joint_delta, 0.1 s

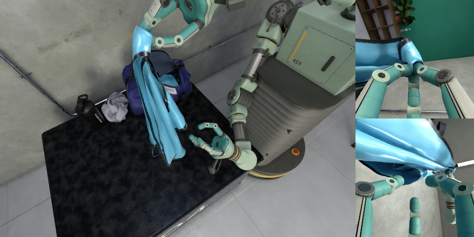R joints 46 -13 -62 54 -55 -119 126, 609 -7 324, 58 -51 64, -48 43 77, 39, tips 0 -28 147, 24 14 146, -24 14 146. L joints 135 -5 -107 66 -146 83 79, 678 -68 681, 99 9 -14, 11 32 94, 0, tips 0 5 147, 5 -9 146, -4 -4 148. Torso joints 215. Camera 766 204 834, -22 -50 -83, -85 52 -9

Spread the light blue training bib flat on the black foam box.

R519520498534512518466501t500500500i500500500m500500500 L500500500500500500500551t500468474i468525466m538524459
